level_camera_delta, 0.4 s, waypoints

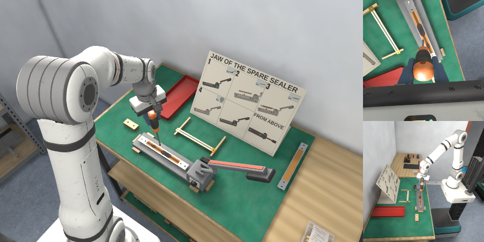R -124 733 597, 4 100 1, -83 4 -56, 31. Base. Camera 978, -2 78 62, 100 3 0

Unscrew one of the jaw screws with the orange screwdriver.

R535499472503606498491
